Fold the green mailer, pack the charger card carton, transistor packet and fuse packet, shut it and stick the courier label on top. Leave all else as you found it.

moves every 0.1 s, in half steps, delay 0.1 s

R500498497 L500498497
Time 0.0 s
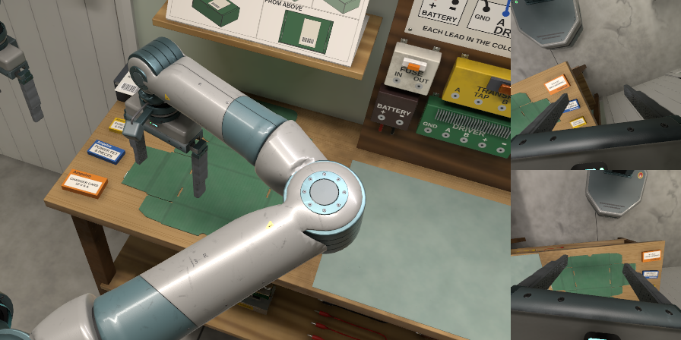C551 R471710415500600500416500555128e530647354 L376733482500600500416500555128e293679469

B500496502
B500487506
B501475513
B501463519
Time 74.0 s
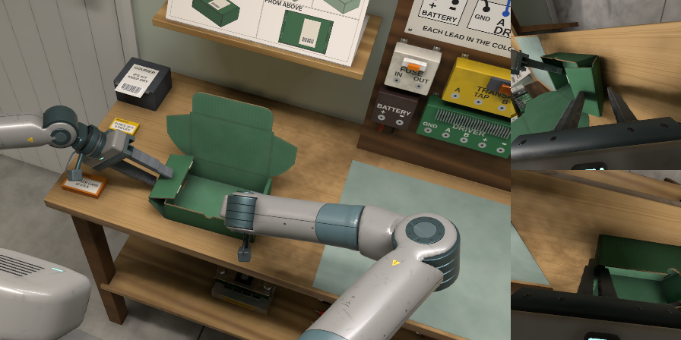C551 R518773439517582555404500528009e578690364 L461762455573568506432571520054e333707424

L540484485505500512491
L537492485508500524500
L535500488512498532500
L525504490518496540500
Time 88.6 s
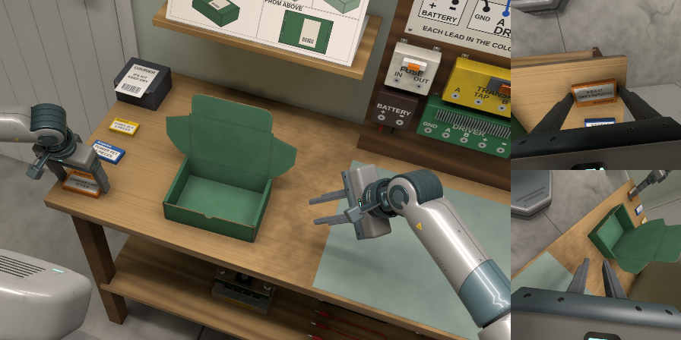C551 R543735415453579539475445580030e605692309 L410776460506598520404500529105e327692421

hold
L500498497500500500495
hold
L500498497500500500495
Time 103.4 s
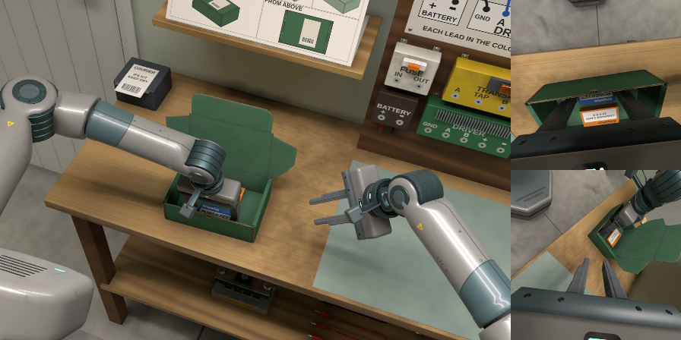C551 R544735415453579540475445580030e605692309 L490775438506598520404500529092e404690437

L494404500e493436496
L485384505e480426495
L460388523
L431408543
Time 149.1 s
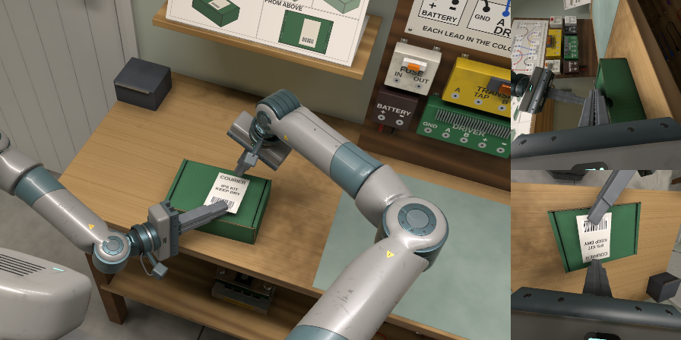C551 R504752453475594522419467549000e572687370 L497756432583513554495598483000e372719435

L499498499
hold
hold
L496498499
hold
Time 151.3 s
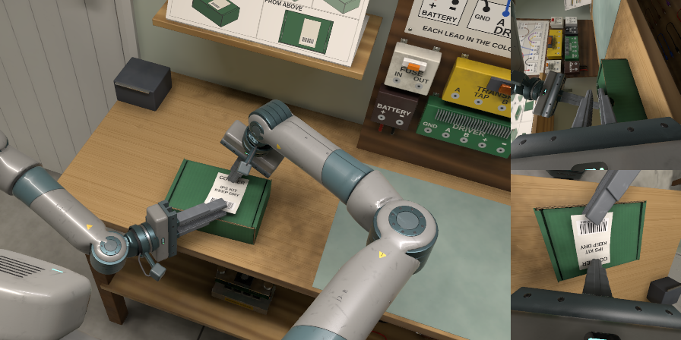C551 R500759455474594522418466547000e570692372 L495755430583513554495598483014e371719435

R489462458 L428482473500506500500
R478470426 L401472494500510497511e373460477
R479500425 L380468513500512497500
R484524446 L371466524500514497512
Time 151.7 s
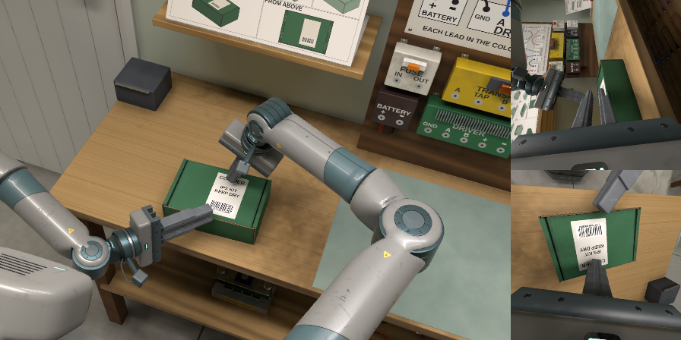C551 R499755448474594522418466547000e573689369 L484752426585513551495598483025e355715432

R493534472 L368468529500516497500
R497534489 L371468529500516497510
R498522496 L384472524500514497500
R500508497 L402478519499512499506
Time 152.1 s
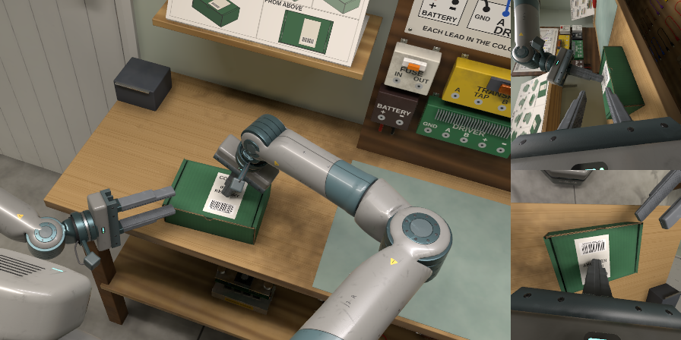C551 R497760444474594522418466547000e574692368 L464747431589512544495598483045e325706418

R500486497 L437486513
R498466490 L466492507500504500500
R490462464e511474488
R484474437e516474482
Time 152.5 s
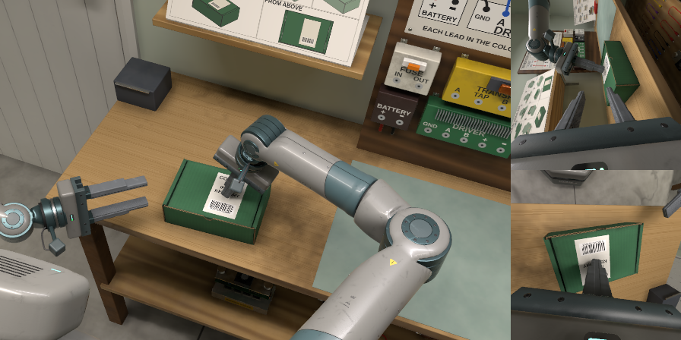C551 R497757443474594522418467547000e575690367 L453745433591512541495598483051e314704410

R484502434e516490482
R489524452e512510489 Le506496505
R496534475
R499532489
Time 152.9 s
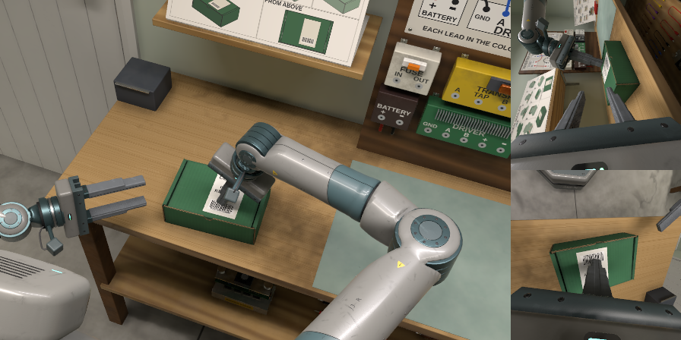C551 R495758435474594522418467547000e577689365 L453745433591512541495598483051e314704410

R500524494
hold
hold
hold
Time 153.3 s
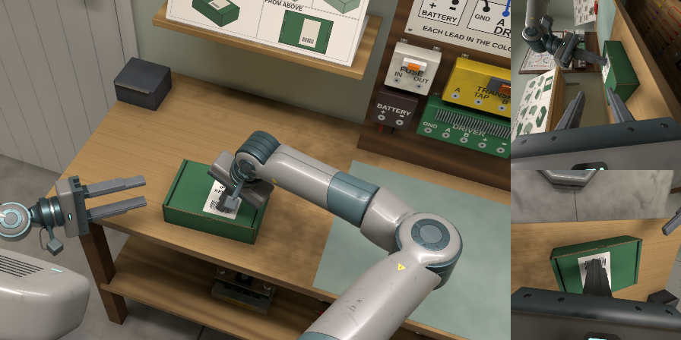C551 R495760434474594522418466547000e577690365 L453745433591511541495598483051e315703410

hold
hold
L503498500
L504498498
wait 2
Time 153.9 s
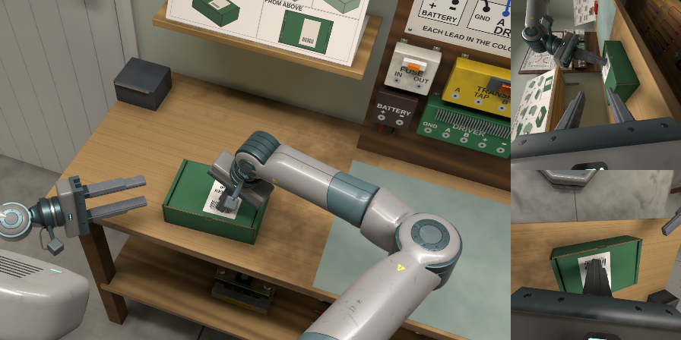C551 R495760434474594522418466547000e577691365 L453745433591511541495598483051e315703411

L501498499
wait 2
R501486496
R504458496 L499496499
R524422489 L488488495
R547392481500500500510 L477474490
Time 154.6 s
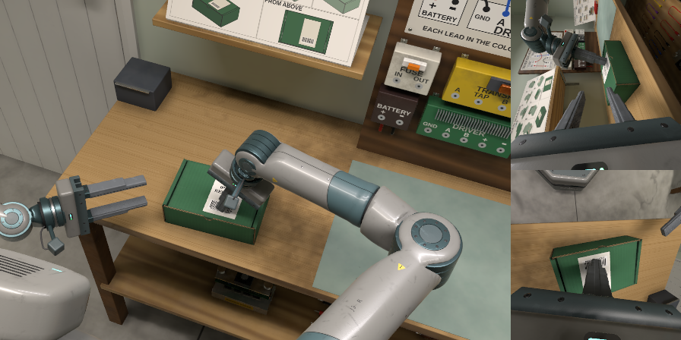C551 R495758434474594521418467547000e578688364 L453745434591512541495598483051e314703410

R575390465500500500507 L461460484
R595400454500500500524 L451452480
R611414446e561460409 L449452481
R613424443500500500540 L455458484
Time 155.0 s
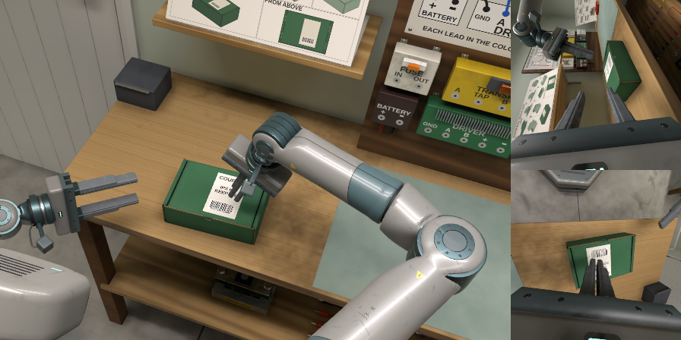C551 R506741429474594522418466547019e586681353 L447739431591512541495598483051e306700402

R604434448500500500536 L470472489
R587446457 L484484494
R558466472
hold
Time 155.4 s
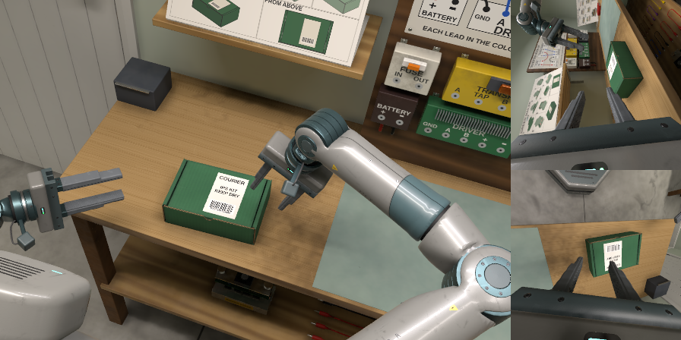C551 R522731421474594522419466547060e593678340 L442735430591512541495598483051e302699397

R512492492 L500498497
L500498497
hold
hold
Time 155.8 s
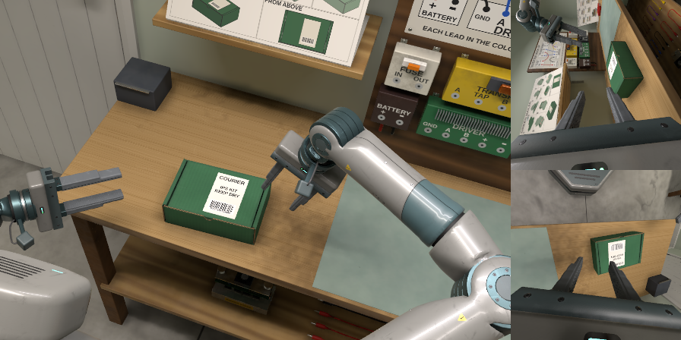C551 R525730420474594522418466547060e594677339 L442735430591512541495598483051e301699397

hold
hold
hold
hold
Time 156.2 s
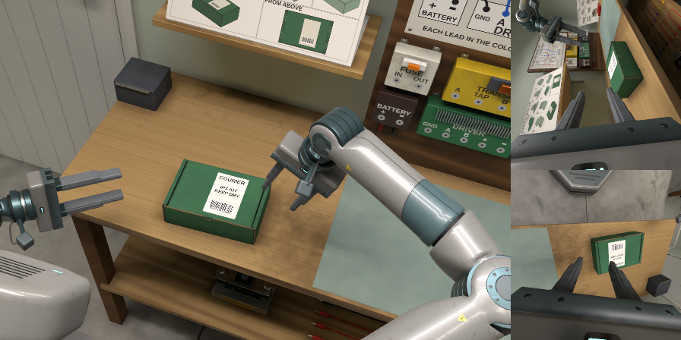C551 R525730420474594522418466547060e594677339 L442735430591512541495598483051e302699397

hold
hold
hold
hold
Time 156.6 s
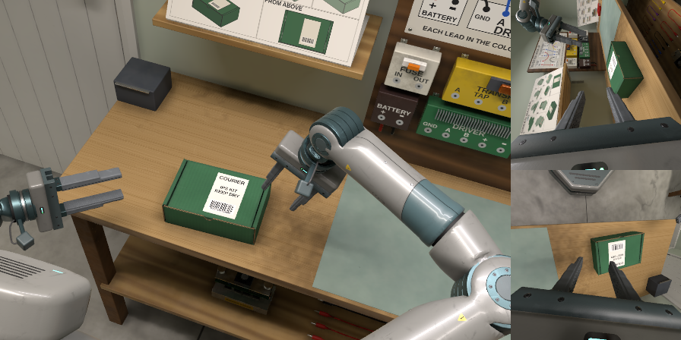C551 R525730420474594522418467547060e594677339 L442735430591512541495598483051e302699397

done
